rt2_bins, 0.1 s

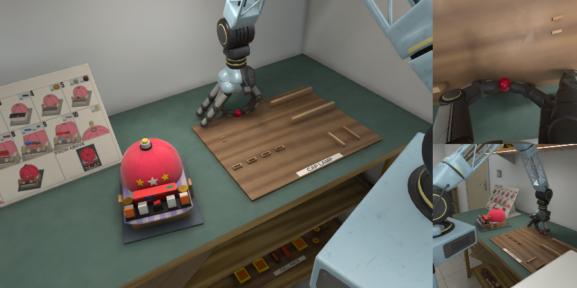R 695 -191 17, 1 0 -100, 53 85 0, 17, tips 0 -22 158, 30 119 162, 0 18 159, -30 120 161. Camera 77 481 656, 56 -52 -64, -71 -70 -6

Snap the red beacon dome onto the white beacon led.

0 128 128 128 128 128 128 252 128 128 128 128 125 130 128 128 128 128 125 130
